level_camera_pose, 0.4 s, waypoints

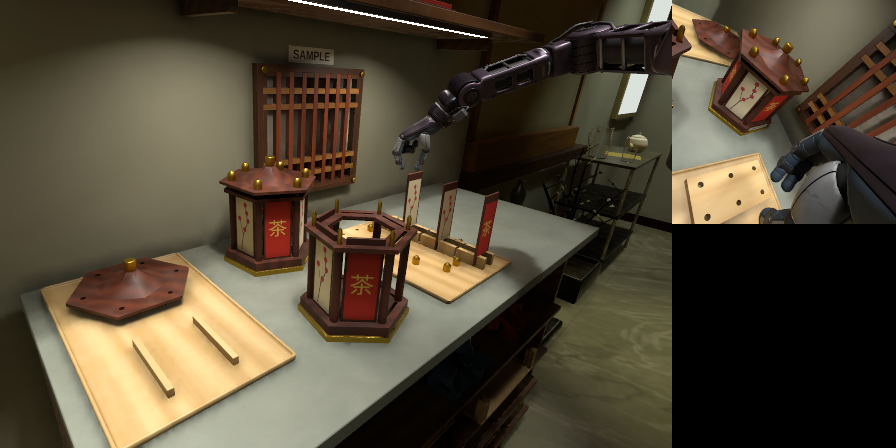R 190 211 925, -1 100 1, -98 -1 21, 22, tips 13 22 104, 20 56 105, 6 57 105, -9 34 56, -19 34 49. Base. Camera 446, 2 37 93, 100 -6 0
R547553481499600501402499521022t500500500i500500500m500500500r500500500l500500500 B500500500

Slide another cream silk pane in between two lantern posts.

R555554502500600500421500561022l501500500
